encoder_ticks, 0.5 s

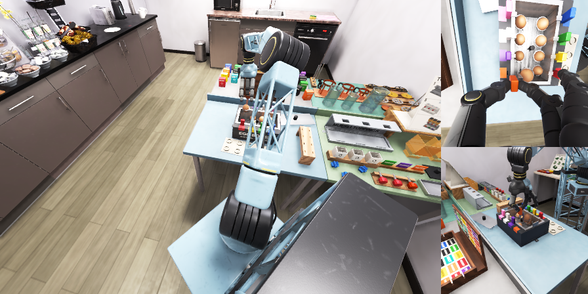R joints 60 50 29 63 -28 82 -157, 600 -600 1001, -18 1 -98, -57 81 11, 10, tips 0 -18 176, 30 95 177, 0 15 178, -30 95 176. Torso joints 437. Camera -1 153 1584, 48 -41 -77, -65 -76 0
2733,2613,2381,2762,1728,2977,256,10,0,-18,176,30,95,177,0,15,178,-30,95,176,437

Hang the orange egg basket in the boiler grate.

2735,2643,2383,2784,1709,2928,270,0,0,-4,170,30,95,177,0,-7,168,-30,95,176,437
